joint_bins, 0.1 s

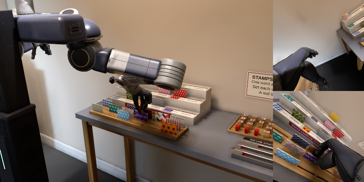R joints 74 76 -121 125 17 -63 84, 409 -239 78, 7 -1 -100, 99 -14 7, 13, tips 15 32 125, 24 61 125, 6 61 125, -10 40 66, -21 39 60. L joints -24 109 70 121 -80 -102 -95, 372 350 320, 0 0 -100, -100 0 0, 96, tips 15 12 123, 21 -106 124, 4 -106 125, -13 -107 122, -28 -104 102. Torso joints 573. Base. Camera -626 -808 589, 82 47 -33, 48 -88 -5

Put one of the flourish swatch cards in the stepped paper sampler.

128 125 125 125 124 129 129 37 128 128 128 128 128 128 128 128 128 128 128 128 128 128 128 128 128 128 128 128 128 128 255 128 128 128 128 128 128 128 128 128 128 128 128 128 128 128 128 128 128 128
